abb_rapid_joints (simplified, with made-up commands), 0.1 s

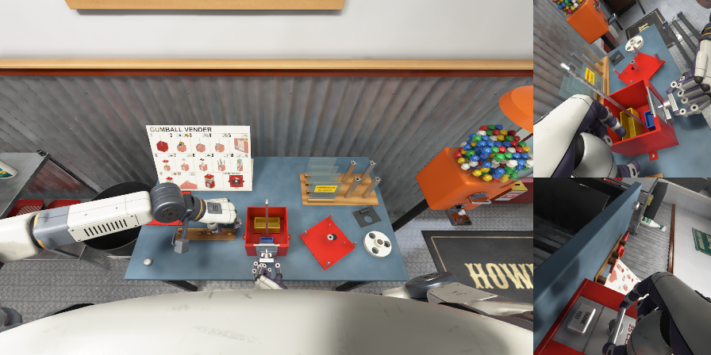R joints 17 25 -108 84 -82 -59 44, 292 -1 88, 94 -1 -34, 2 100 1, 30, tips 15 17 124, 15 78 125, 7 45 62, -10 43 56, -22 41 51. L joints 42 57 -81 119 61 -39 -15, 361 120 231, 0 -1 -100, -25 97 -1, 21, tips 15 -21 124, 15 -72 126, 6 -43 74, -10 -40 66, -21 -39 59. Torso joints 946. Base. Head 0 56. Camera 121 0 865, 56 0 -83, 0 -100 0
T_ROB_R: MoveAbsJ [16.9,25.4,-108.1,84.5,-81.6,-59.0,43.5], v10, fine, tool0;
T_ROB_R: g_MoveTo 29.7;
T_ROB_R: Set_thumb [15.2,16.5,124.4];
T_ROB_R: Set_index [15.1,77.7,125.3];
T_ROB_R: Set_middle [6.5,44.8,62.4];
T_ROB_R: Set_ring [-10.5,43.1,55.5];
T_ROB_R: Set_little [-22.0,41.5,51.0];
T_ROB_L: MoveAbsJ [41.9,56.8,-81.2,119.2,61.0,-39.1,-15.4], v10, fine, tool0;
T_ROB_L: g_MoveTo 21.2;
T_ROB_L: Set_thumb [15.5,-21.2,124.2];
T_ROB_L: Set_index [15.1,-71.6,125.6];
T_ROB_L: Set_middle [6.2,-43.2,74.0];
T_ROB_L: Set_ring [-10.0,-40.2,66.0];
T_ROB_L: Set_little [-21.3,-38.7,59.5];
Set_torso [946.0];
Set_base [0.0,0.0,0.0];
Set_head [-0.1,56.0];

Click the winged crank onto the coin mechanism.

T_ROB_R: MoveAbsJ [17.4,25.4,-107.7,84.6,-81.2,-58.4,43.6], v40, fine, tool0;
T_ROB_R: g_MoveTo 14.5;
T_ROB_R: Set_thumb [16.0,37.4,120.3];
T_ROB_R: Set_index [17.2,57.1,121.3];
T_ROB_R: Set_middle [6.5,44.8,62.3];
T_ROB_R: Set_ring [-10.7,43.4,55.1];
T_ROB_R: Set_little [-21.5,41.5,51.0];
T_ROB_L: g_MoveTo 21.1;
T_ROB_L: Set_thumb [15.5,-20.5,124.2];
T_ROB_L: Set_index [14.4,-71.9,125.5];
T_ROB_L: Set_middle [5.8,-43.6,73.9];
T_ROB_L: Set_ring [-10.1,-40.3,65.6];
T_ROB_L: Set_little [-21.1,-38.9,58.6];
Set_head [-0.2,56.0];
